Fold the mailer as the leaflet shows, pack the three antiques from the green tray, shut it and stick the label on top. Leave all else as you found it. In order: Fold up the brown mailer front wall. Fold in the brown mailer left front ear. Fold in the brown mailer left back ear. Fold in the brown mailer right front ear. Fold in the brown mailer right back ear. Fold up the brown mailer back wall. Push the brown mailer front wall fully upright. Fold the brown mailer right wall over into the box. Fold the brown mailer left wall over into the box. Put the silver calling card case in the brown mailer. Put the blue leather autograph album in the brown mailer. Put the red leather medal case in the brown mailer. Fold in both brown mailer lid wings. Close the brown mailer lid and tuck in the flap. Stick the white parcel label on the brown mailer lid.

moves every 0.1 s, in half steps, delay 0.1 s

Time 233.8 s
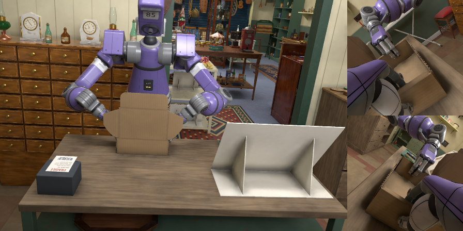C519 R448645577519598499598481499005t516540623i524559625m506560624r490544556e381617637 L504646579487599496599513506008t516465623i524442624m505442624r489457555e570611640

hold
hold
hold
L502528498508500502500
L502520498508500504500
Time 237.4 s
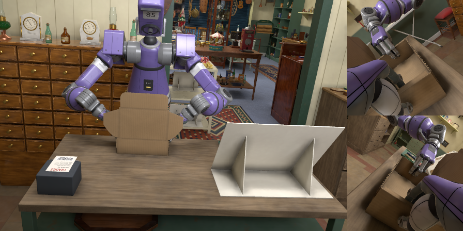C519 R448645577519598499598481499005t516540623i524559625m506560624r490544556e381617637 L504646579488599496599512506004t515464623i522445623m503445623r489456555e570611641

L500532500508498496500
hold
hold
L500532500506500494500
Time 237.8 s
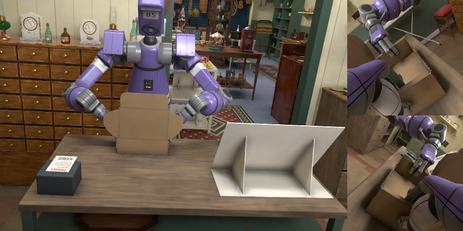C519 R448645577519598499598481499005t516540623i524559625m506560624r490544556e381617637 L504646579490599497599511506004t515464623i522445623m503445623r489457555e570611640

L500534500509500490500
L498534500509498488500
L498534500507498486500
L500534500507498486500
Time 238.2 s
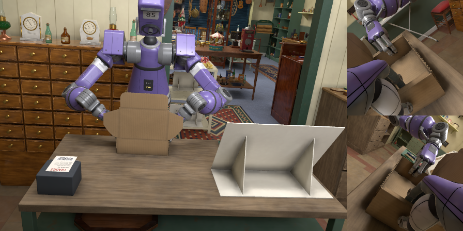C519 R448645577519598499598481499005t516540623i524559625m506560624r490544556e381617637 L504646579497600497600503506004t515464622i522445623m503445623r490457554e569610638

L500534498509498486500
hold
hold
hold
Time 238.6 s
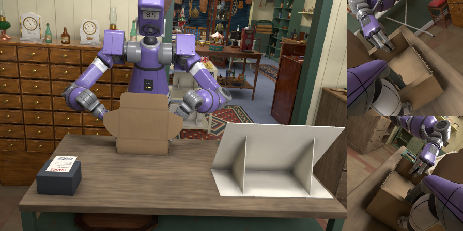C519 R448645577519598499598481499005t516540623i524559625m506560624r490544556e381617637 L504646579503600498600498507003t515464622i522445623m503445622r490457554e568610636

L502526500504500504500t501493499i501497501m503498501r500503511e504502506
L504518500503500510500t502482494i500503499m502503499r500502509
L504512498503500512500t503472488i499508497m502508496r500501505
L502508498505500514500m500510495r500499500
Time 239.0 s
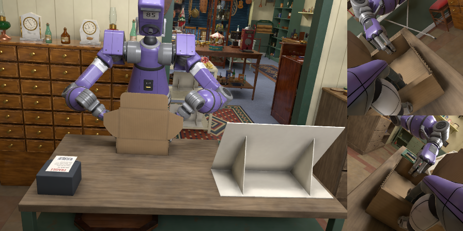C519 R448645577519598499598481499005t516540623i524559625m506560624r490544556e381617637 L504646579497600497600503506004t515463623i522443624m506443623r490459559e570609638

L502506498505498516500i499510496m500511495r500499499
L502504498503498518500t504473488r500499498
L504502500503498522500
L504500500503498522500
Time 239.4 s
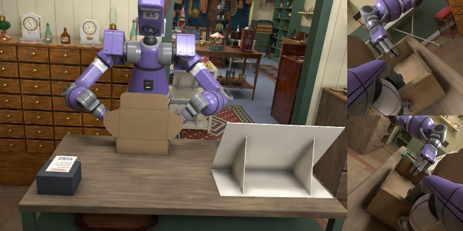C519 R448645577519598499598481499005t516540623i524559625m506560624r490543556e381617637 L504645579484599498599516506004t515463623i523444624m507444624r489456558e571611641

L502498500503500522500
L502498500501500520500
L502498498501498514500
hold
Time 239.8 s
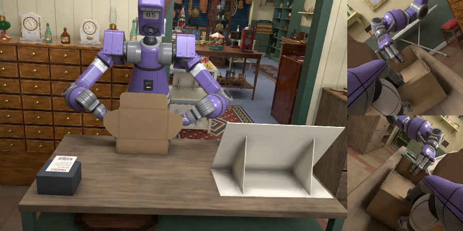C519 R448645577519598499598481499005t516540623i524559625m506560624r490543556e381617637 L505645579472596497596528506004t516462623i523444624m507443624r489456558e571613644

L500500498
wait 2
L500504498502500500500t503476490i498508497m498509495
L500508498502500498500t503479491i499507497m499508495
L500510498502498496500t502481493i499506498m499507496
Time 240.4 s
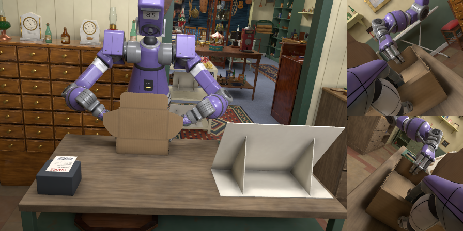C519 R448645577519598499598481499005t516540623i524559625m506560624r490544556e381617637 L505645579473596497596527506004t516462623i523443624m506443624r489456557e571613644

L498512496502498496500t502482493i499506498r500500498
L498514496504500496500t502483494i499505498m499507496
L498518496504500494500t502484494m499506496
L498520498504498492500i499504498
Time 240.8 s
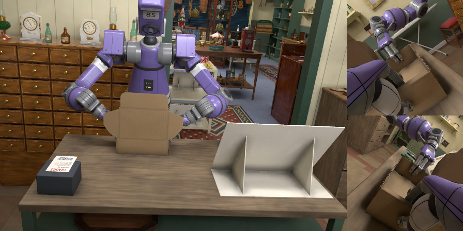C519 R448645577519598499598481499005t516540623i524559625m506560624r490544556e381617637 L505645579476597497597524506005t516463624i523443624m506443624r489456556e571612643

L498522498504498492500t501484494m500505497
L498526498504500492500
L498528498506500492500
L498528498506498494500t500485495m500505498
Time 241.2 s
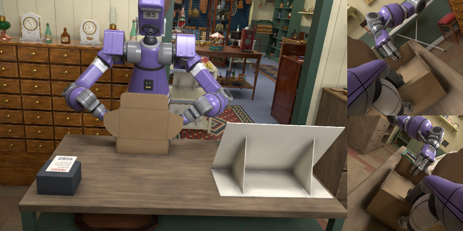C519 R448645577519598499598481499005t516540623i524559625m506560624r490544556e381617637 L505645579481598497598519506005t516463623i523443624m506443624r489456555e571612642

hold
hold
L500526498506500498500
hold
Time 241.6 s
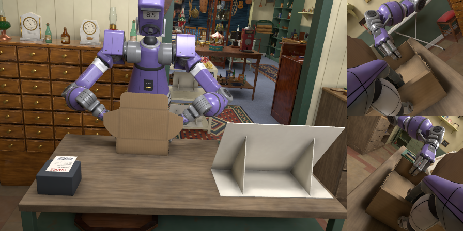C519 R448645577519598499598481499005t516540623i524559625m506560624r490544556e381617637 L505645579482598497598518506005t516463623i523443624m507443624r489456555e571612642

hold
L500528498
L500532498
L500534498
L500536498
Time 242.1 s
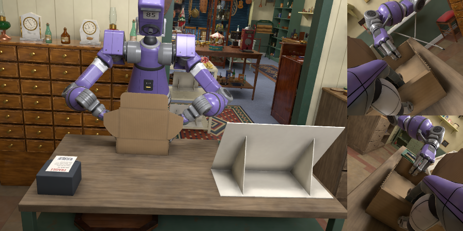C519 R448645577519598499598481499005t516540623i524559625m506560624r490544556e381617637 L505646579482598496598518506005t516463623i523443624m507443624r489456555e571612642

hold
hold
hold
hold
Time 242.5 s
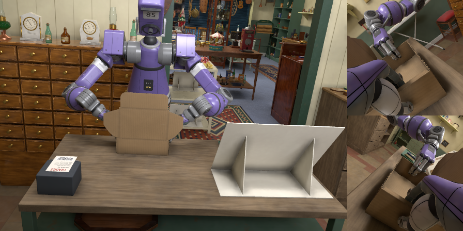C519 R448645577519598499598481499005t516540623i524559625m506560624r490544556e381617637 L505646579482598496598518506005t516463623i523443624m507443624r489456555e571612642

R502518500504500500500t501506498i499497499m500498499 L498526498t500493498i500502500m500502499
R504514500t499500500i500499500m500499500 L496518500508498500500t499500500i500501500m500501500
R506510500504498498500t500499500i500501500m500501500 L496510500t500501500i500499500m500499500
R508502500t500499500i500502500m500502500 L496496500506500502500t500501500i500498500m500498500
R504474498t500499500i500503500m500503500 L498468500t501501500i500497500m500497500
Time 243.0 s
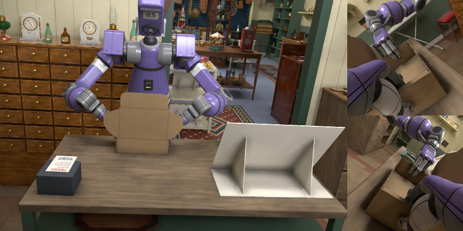C519 R449645577520598500598480499008t515537624i524560625m506561624r490543556e382618637 L504645579482598498598518507008t516466624i523442624m507442624r489456555e571612642

R500442498502500504500t500499499i500504500m500504500 L502440498502500498500t501501499i500496500m500497500
R492426500500500502500t500490500i500509501m500509501r500499504 L510426501t500508500i500490501m500490501r500502504
R482428501t500480500i500514501m500514501r500499505 L518428501500500502500t499516500i500484501m500485501r500501505
R466434498500500496500t500482501r500499505 L532434502500500506500t499520501i501480501m500481501r500501505
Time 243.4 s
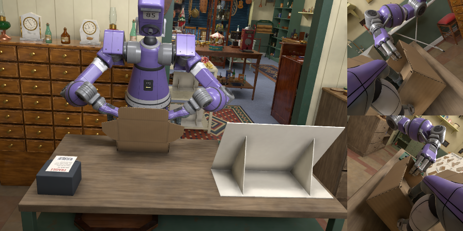C519 R448633577519598500598481499021t515531624i524567625m506568625r490543558e379612633 L505632579483598499598517507021t516471624i523435625m507435625r489457557e573606639

R458446498500500494500t500490500m500506500r500499505 L542448502502500506500t499519500i501480500m500481500r500501505
R470470498i500503500r500499504 L528470501t500518500i500481500m500482500r501501505
Rr500498504 Lt500512500i500487500m499488499r501501504
Ri500497499 L504502498i500493500m499494499r500501503
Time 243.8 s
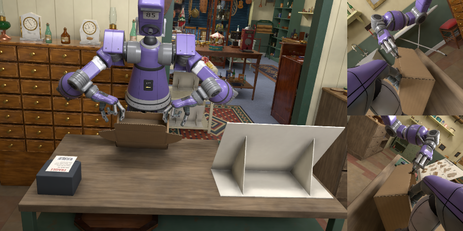C519 R442623577521598500598479499047t515517624i524580626m507580626r490541564e376609633 L511623579479598499598521507071t515494625i524408625m507408626r490459564e576603640

R498502500m500496499 Li500497500m499497499
Ri500497499m500496499 Li499500500m499500500r500501501
Rm500499500 Li500502500m500502500
Rm500501500 Lm500503501
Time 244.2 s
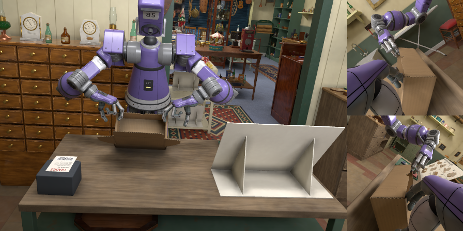C519 R442623577521598500598479499044t515517624i524577625m506576625r490540566e376609633 L512623579479598499598521507080t515498625i523402625m506405625r490460566e576603640

R500504502 L492504504i500504501
R502508506i500498500 L486508507
R501514514 L487520515
R499520518i500499501 L495530520i500502500
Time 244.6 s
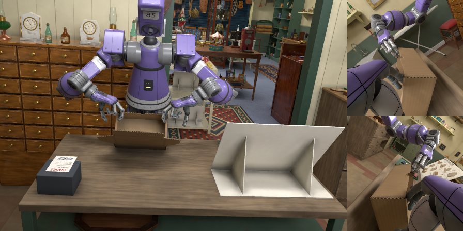C519 R442624578521598500598479499044t515517624i524576625m507577625r490540566e376610635 L510624580479598499598521507077t515498625i523406626m506407626r490460566e576604641

R493516512 L505522514
R490506503 L512508507
R490504499 L510502501i500502500
R494504502 L506502500i500504500
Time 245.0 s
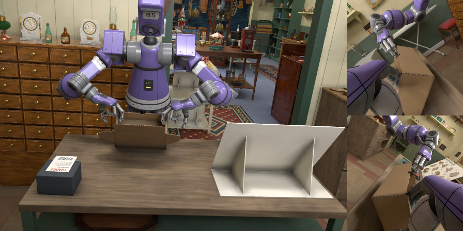C519 R441627580521598500598479499047t515517624i524579626m507580625r490540566e375611637 L511628583479598499598521507078t515498625i524404625m506406626r490460566e577605643

R496506508i499496499m499496500 L504506508i500506501
R497510518i499495499m499495500 L503510518m500502500
R497516528i499494499m499494500 L503514528i500506501m501503499
R496520534m500493499 L502520534i500507501
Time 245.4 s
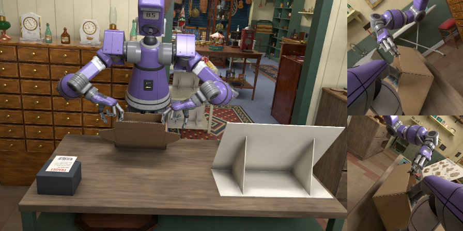C519 R441628583522598500598478499048t515517624i524579626m506580626r490540566e373611640 L510629585479598499598521507078t515498625i524404625m506406626r490460566e579606646

R496526536i499494499e478500535 L502526536i499508501e520498535
R494530536502500500500i499493499m500493499 L502530536m500503500
R494534536m500493499 L504532534i499507501
R494534532m500493499 L504534532i499507500
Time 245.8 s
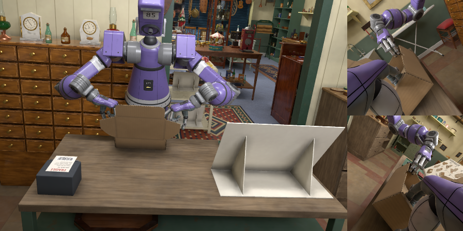C519 R440633591522598501598478499047t515517624i523579625m506579626r490540566e369612648 L510634593479598499598521507077t515498625i524406625m507406625r490460566e582606654

R495534528i500493500m500492499 L503534528m500504500
R495534524 L503534524i499507500
R495532520i500493500 L503530518i499507501
R495526514i499493499 L505526514m500505501
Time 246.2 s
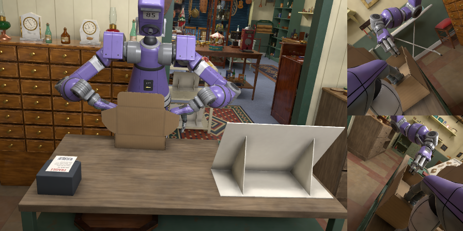C519 R440640597522598501598478499046t515517624i524578626m506578626r490540566e367613654 L510641599479598499598521507077t515498625i524407625m506406625r490460566e583607659

R496516508 L506516508
Rm500492498
Lm500506500
hold
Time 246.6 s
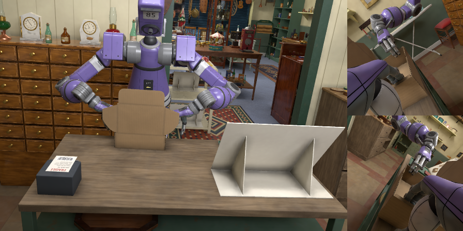C519 R440642598522597501597478499045t515517624i523577626m506577625r490540566e367613655 L510643600479598499597521507077t515498625i523407625m506406626r490460566e584607660

R494504500i500493499 Li500508501
R497504490 L507504490m500507500
R497504476 L507504478
R500504452500500502500 L510504456
R501504432500498502500 L513504435500498498500
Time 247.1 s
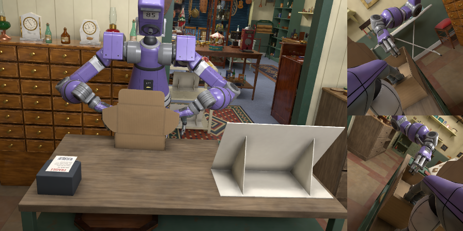C519 R441642595522597501597478499044t515517624i524576625m507577625r490540566e370614651 L510643597479598499597521506077t515498625i524407625m507406626r490460566e582608657

R504504414 L514504419m499507499
R505504404 L517504411
R505504404500500502500 L517504409500496498500i499509501m499508499
R504504412 L516504417
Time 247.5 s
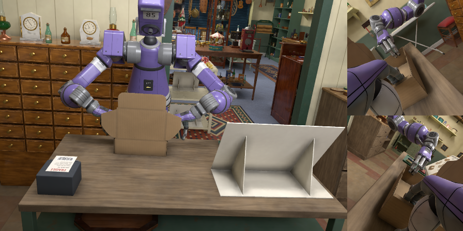C519 R443642577523597501597477501044t515517624i524576625m507577625r490540566e380615636 L512643581478598499597522507076t515498625i524407625m506407625r490460566e574610644

R502504428498500502500i499494499m499493499 L514502431
R501504446 L513502449
R498504468500500502500 L510504468
R497504486 L507504488i499507500
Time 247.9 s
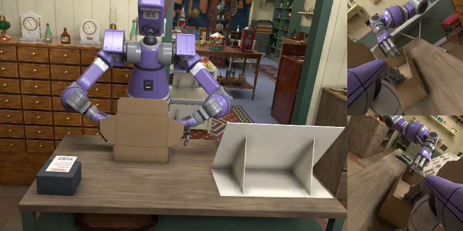C519 R444642564523597501597477502044t515517624i524576625m506577625r490540566e387613627 L513643568479598499597521508075t515498625i524409626m506408625r490460566e568609636

R508502496 L494502498
R518502499 L482502497m500506500
R516502499 L484502497i500504500
Ri500502501m500500499 Li501498500m500499501
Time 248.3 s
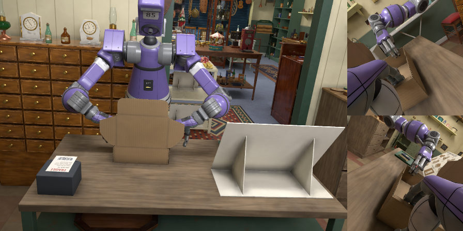C519 R447642563522598502598478502039t515517624i523571624m506571624r490540566e388613626 L511643567479598499597521509069t515498625i523415626m506413625r490460566e567609635

Ri501505501m500505501 Li501494500m500495501
Rm500506501 Li501494500m500494500
Ri500503500 Li500496500
Ri500502500
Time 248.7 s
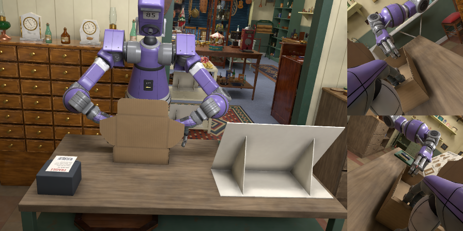C519 R447642563522598501598478501043t515517624i524575625m506575625r490540566e388613626 L511643567479598499597521509074t515498625i524409626m506409625r490460566e567609635

R500500500m500501500 L500500502i500499500
hold
hold
hold
R500474500t500504500i500495500m500496500 L500474500t500502500i500498500m500498500
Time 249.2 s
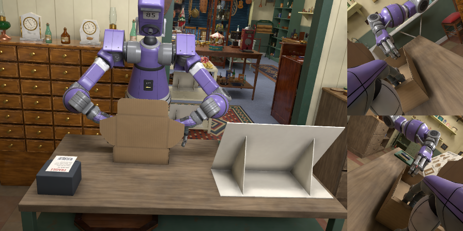C519 R447642563522598501598478501044t515517624i524577625m506576625r490540566e388613626 L511643567479598499597521509076t515498625i524408626m506408625r490460566e567609635

R502446500i500498500m500498500 L498448500
R502434500t500501500i500498500 L498434500m500499500
R500442498502502500500t500501500i500499500m500499500 L506442504
R492460496508510492500t500507499i500495499m500496499r500501499 L543460512500504498500
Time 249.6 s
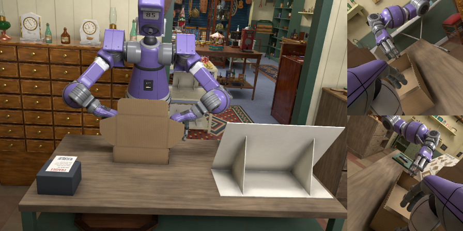C519 R448632563522598502598478501039t515520624i524574625m506574625r490540566e387609623 L511632567480598498597520509079t515500625i524406626m506406625r490460566e569605633

R484484491517520487500t500500501i500499500m501500500r500500501 L583486524500510494500e541474522
R478496491521526483500t500506500i500497500m500497500r500500499 L603496529500512492500e547472530
R477496489521526483500t500498501i500501501m500500501r500500501 L609496530498514492500e543472530
R476498491521526483500 L605498529498514492500e535474528
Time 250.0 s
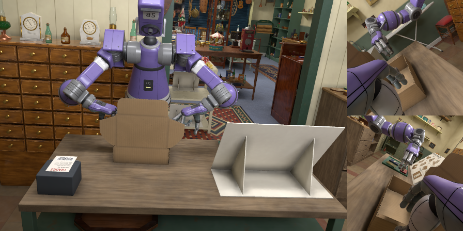C519 R444627562532594509594470484033t515524624i524571625m506572625r490540565e385610625 L528628572484599499599516502079t515500625i524406626m506406625r490460566e578600639

R478498491523526483500i500501500 L605498529501514490500e531474526
R476496491523526483500 L607498531501514490500e529474524
R478496491521526483500 L607498529500514492500e527474521
R478496491521526483500 L605498529500512492500e523472517
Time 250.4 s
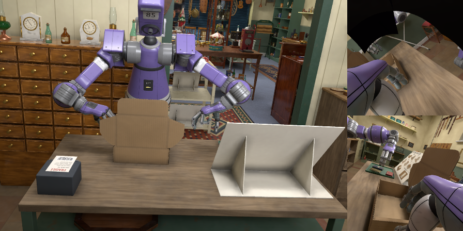C519 R440626560546587516584463461035t515522625i524572625m506572625r490540566e383612629 L551628579490599499599510492079t515500625i524406626m506406625r490460566e585594645

R478498493521526483500 L603500529501512490500
R476498491521526483500 L603504529501512490500
R478500493521526483500 L597516527501512490500e514476507
R478498493521526483500 L567544519500510494500e508486504
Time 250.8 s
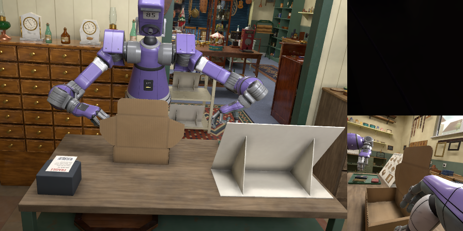C519 R436625558560578519570461440035t515522625i524572625m506572625r490540566e381614633 L574629585496600500598504483079t515500625i524406626m506406625r490460566e588589648

R478496493521526483500 L532566510500504496500e500506500
R476498491521526483500 L512552503
R478498493521526483500
R478496493521526483500
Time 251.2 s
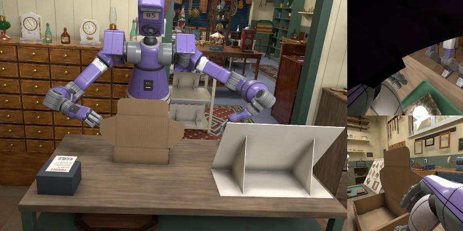C519 R431624556573566518551464422035t515522625i524572625m506572625r490540566e379616638 L581638587498600500598502480079t515500625i524406626m506406625r490460566e588590648

R478498493521526483500
R480498491521526481500
R483498489521526479500
R485498485521524479500
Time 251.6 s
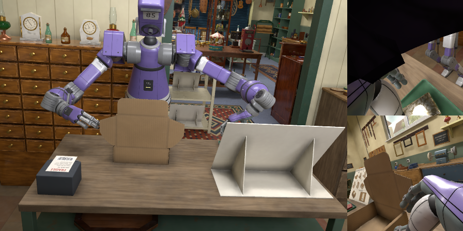C519 R427623554584553512531472409035t515522625i524572625m506572625r490540566e378618643 L581638587498600500598502480079t515500625i524406626m506406625r490460566e588590648

R487498479519522477500
R492500470517518473500
R498502458516516471500
R509502444510510466500
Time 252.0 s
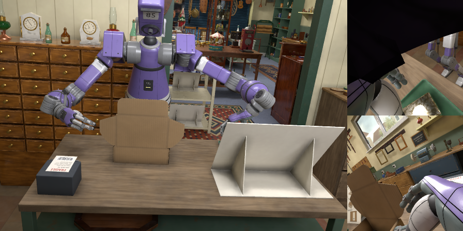C519 R425622549593535505512482402035t515522625i524572625m506572625r490540566e381620642 L581638587498600500598502480079t515500625i524406626m506406625r490460566e588590648

R515502439504504468500
R514502459501500478500
R507500486
hold
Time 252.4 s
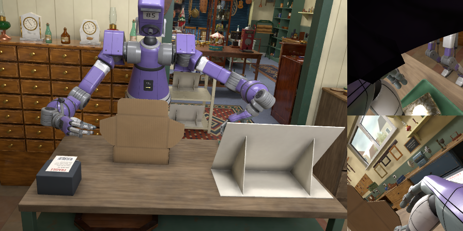C519 R428622539599517504506483402035t515522625i524572625m506572625r490540566e389621634 L581639587498600500598502480079t515500625i524406626m506406625r490460566e588590648

hold
L502524498t500498500i500502500m500503500
R500500498 L504548498i500501500m500502500
L504550500t500492500i500503500m500504500r500500498
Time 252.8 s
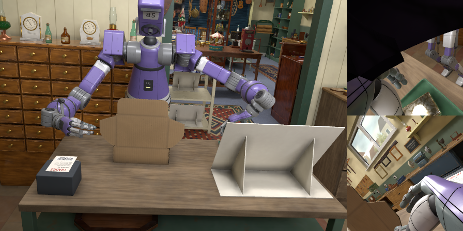C519 R428622539598517503506483402035t515522625i524572625m506572625r490540566e389621634 L581642587498600500598502480077t515500625i524407626m506407625r490460566e587592647

L504540500t499500500i500499500m500501500r500499500
L500536500t500494500i500503500m500504500r500500499
L500530500t500502500i500501500m500499500r500500501
L500518500m500499500
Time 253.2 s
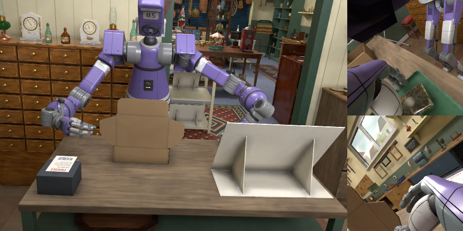C519 R428622539598517503506483402035t515522625i524572625m506572625r490540566e389621634 L581651587498600500598502480070t515495625i524409626m506411625r490460565e585594646

L500506500
hold
hold
Lt500496500i500504500m500505500
hold
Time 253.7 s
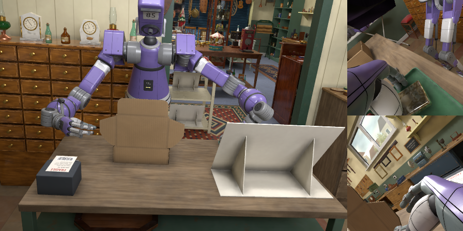C519 R428622539598517503506483402035t515522625i524572625m506572625r490540566e389621634 L581652587498600500598502480073t515497625i524409626m506409625r490460566e585595646

Li500504500m500505500
Lt500496500i500504500m500505500
Li500504500m500505500
Lt500496500i500504500m500505500
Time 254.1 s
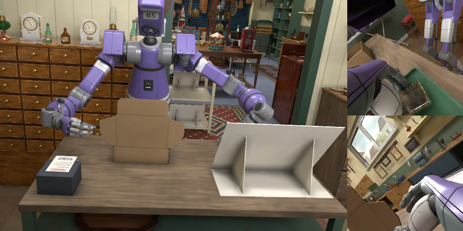C519 R428622539598517503506483402035t515522625i524572625m506572625r490540566e389621634 L581652587498600500598502480062t515492625i524415626m506416625r490460566e585595646

Lt500497500i500504500m500505500
Lt500496500i500505500m500501500
Lt500496500i500505500m500499500
Lt500496500i500505500
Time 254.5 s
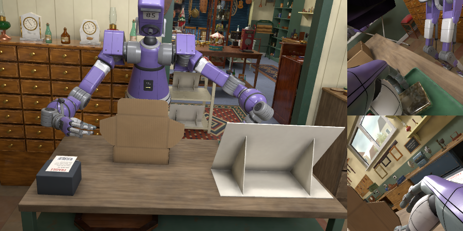C519 R428622539598517503506483402035t515522625i524572625m506572625r490540566e389621634 L581652587498600500598502480053t515488625i524420626m506420625r490460566e585595646

Lt500501500i500501500m501500500
Lt500494499i500503499m500504499r500500499
Lt501487498i499506499m500507499r500500497
Lt501482498i499509499m500509499
Lt501484498r500500497
